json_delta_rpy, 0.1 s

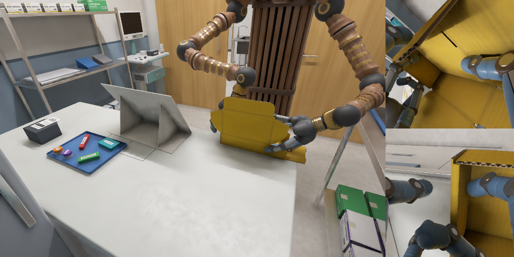R 650 -108 43, 0 -30 -95, 71 67 -21, 0, tips 0 -45 179, 45 0 177, -1 -25 114, -45 0 179. L 650 116 45, 3 -82 -57, -2 57 -82, 112, tips 0 34 180, 81 5 181, 0 -97 179, -79 -1 179. Base. Camera 1442 143 549, -76 -40 -52, -45 89 -4

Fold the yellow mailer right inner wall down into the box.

{"left": {"position": {"x": 0.6, "y": 0.9, "z": 2.9}, "rotation": {"roll": 1.4, "pitch": 0.1, "yaw": 0.1}, "grip": 0.61}}
